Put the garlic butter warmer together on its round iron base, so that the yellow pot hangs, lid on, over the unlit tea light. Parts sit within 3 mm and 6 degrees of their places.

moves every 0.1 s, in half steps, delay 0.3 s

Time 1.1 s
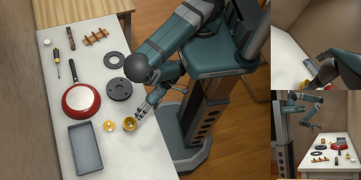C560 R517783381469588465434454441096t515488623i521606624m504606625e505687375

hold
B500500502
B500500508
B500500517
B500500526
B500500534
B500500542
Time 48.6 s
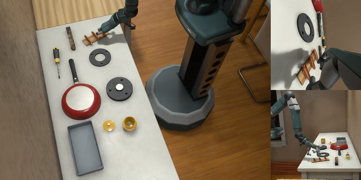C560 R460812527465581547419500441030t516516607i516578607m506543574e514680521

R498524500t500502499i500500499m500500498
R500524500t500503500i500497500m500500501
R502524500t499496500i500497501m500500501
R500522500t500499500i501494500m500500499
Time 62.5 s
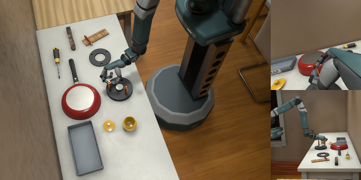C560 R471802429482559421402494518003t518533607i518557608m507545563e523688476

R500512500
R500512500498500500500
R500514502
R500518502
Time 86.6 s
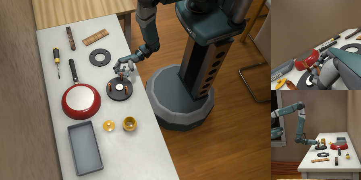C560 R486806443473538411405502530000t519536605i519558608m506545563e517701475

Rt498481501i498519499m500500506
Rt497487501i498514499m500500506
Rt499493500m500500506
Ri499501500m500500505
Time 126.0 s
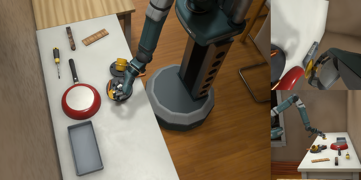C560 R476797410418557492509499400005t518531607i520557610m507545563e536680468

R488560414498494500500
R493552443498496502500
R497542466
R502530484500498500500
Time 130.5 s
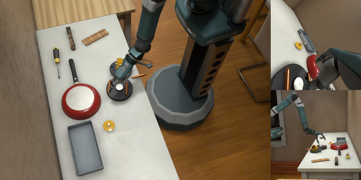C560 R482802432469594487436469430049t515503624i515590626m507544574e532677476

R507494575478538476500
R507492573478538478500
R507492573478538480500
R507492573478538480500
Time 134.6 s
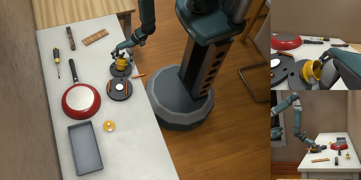C560 R487812471489586450402500522032t515515610i515579611m507544572e519680494

R492454503508494503500m500500497
R485456507514490503500
R479468508518486504500m500500497
R477480510520484506500
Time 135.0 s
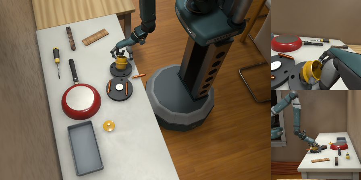C560 R486807471489586451402500521032t515515610i516579611m507544568e522676495

R477486510522482506500t502512498m500500497
R477488510522482506500
R477488510522482506500
R477488510522482504500m500501499
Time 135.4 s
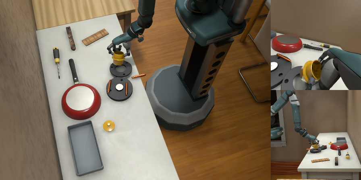C560 R482801473491592461401494510032t515515610i516579611m507544565e527669498

R477490512522482504500
R477492514522482504500
R474496518522482504500
R472500519522482504500
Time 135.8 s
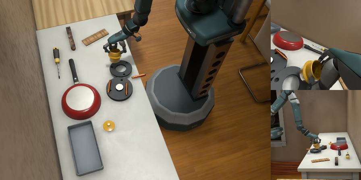C560 R477799476492597475401490495032t516515610i516579611m507544563e529667501

R472504521522482504500
R472504521522482504500
R472504521522482504500
R472504523522482504500
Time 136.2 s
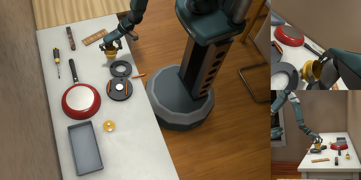C560 R472799480491599490403489480032t516515610i516579611m507545563e529666503

R472504523522482504500
R472502521522482504500
R474504522522482502500
R472504521522482502500
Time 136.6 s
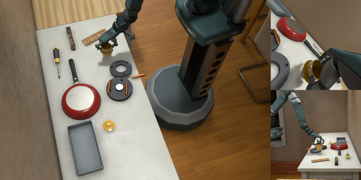C560 R465800485489599505407491465032t516515610i516579611m507545563e527667504

R472506521520482502500
R474512522520482504500
R483528514514488503500
R491540507506494501500
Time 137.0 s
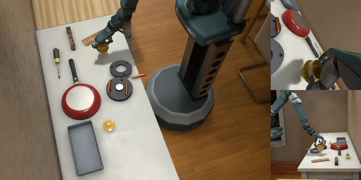C560 R459801490486597518413496452032t516515610i516579611m507545563e525669506

R498530502
hold
hold
hold
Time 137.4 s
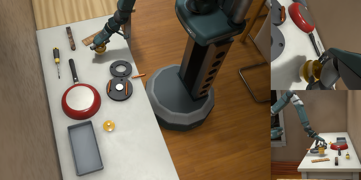C560 R456807493483595525417500445032t516515610i516579611m507545563e520674506

R498502502498502498500
R498506502496506496500
R498506502497506494500
R498506502497506494500
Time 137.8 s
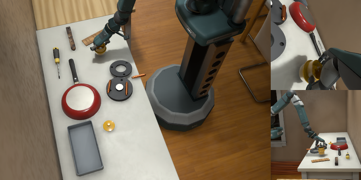C560 R456808493483595524416499445032t516515610i516579611m507545563e520675506

R496506502497508494500
R496508502497508494500
R496508502496508496500
R498510502496506496500
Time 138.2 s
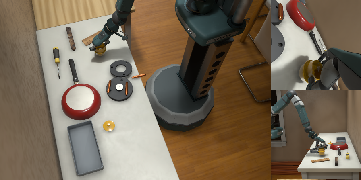C560 R456809493488597523414502449032t516515610i516579611m507545563e519676506

R500512502
R500512502
R500506500
hold
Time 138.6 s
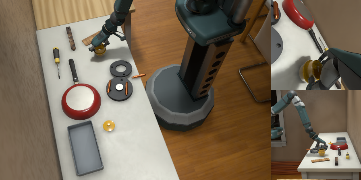C560 R455811493493598521412504453032t516515610i516579611m507545563e517677506

hold
hold
Rt501506499i501494499
Rt500499500i500499500
Rt499498504i500502504
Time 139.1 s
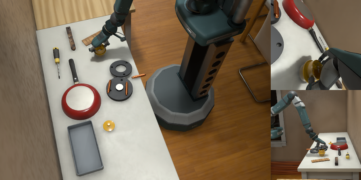C560 R455813493493598521412504453032t516515610i516579610m507545563e517678506

Rt499496508i500501506
Rt499494511i500503510m500499503
Ri500503508m500499506
Rt500498503i500506505
Ri500505502m500500506
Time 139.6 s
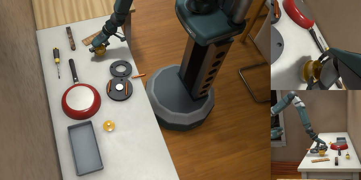C560 R455813493493598521412504453037t515511616i516581615m507545563e517678506

Rt500499499i500505500m500500506
Ri500502500
hold
Ri500499500
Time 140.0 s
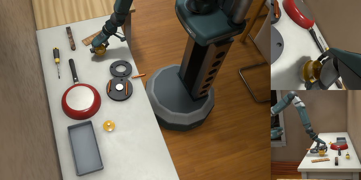C560 R455813493493598521412504453043t515508621i515587622m507544570e517678506

hold
R500490500
R500470500
R500452500
R500446500
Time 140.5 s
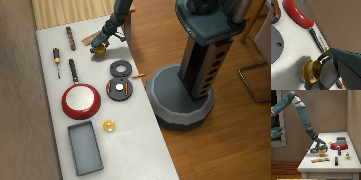C560 R455813493493598521412504453045t515506621i515588622m507544574e517678506

R500458502
R500480502
R500496500
R500500500
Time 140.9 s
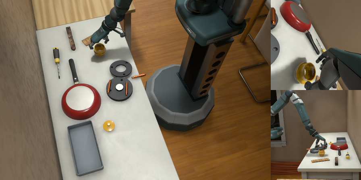C560 R455803493493598521412503453045t515506621i515588622m507544574e521672507

hold
R503500492496504500500t501506494i501489486
R506502478490508501500t501513486i501488486
R511504465484512500500i501490488
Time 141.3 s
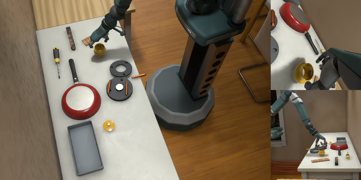C560 R455802494493598521412504453045t515506621i515588622m507544574e523670508

R514504455480516500500t501509491i501492496
R517506449478518500500t501507497
R517506447476518500500t501511499i500495500
R517506447476518500500t501509500i500495500
